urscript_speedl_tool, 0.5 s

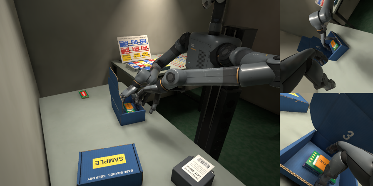R -58 584 940, 1 100 0, -93 1 -37, 96, tips 17 -12 122, 29 106 123, 6 107 125, -18 107 121. L 45 450 718, -36 91 -22, 52 0 -86, 66, tips 17 -6 124, 27 -88 125, 6 -88 125, -16 -88 121. Base. Camera 644, 1 46 89, 100 -3 0

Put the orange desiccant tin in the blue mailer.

speedl(in_tool([0.001, -0.008, -0.184, -0.29, 0.00, 0.00]), a=5) # right
rq_move(0) # right
set_thumb([-0.001, 0.002, 0.002]) # right
set_index([0.000, 0.000, 0.000]) # right
set_middle([0.000, 0.000, 0.000]) # right
set_ring([0.000, 0.000, 0.000]) # right
speedl(in_tool([0.000, 0.000, 0.000, 0.00, 0.00, 0.00]), a=5) # left
rq_move(81) # left
set_thumb([0.000, 0.000, 0.000]) # left
set_index([0.000, 0.000, 0.000]) # left
set_middle([0.000, 0.000, 0.000]) # left
set_ring([0.000, 0.000, 0.000]) # left
set_base([0.000, 0.000, 0.000])
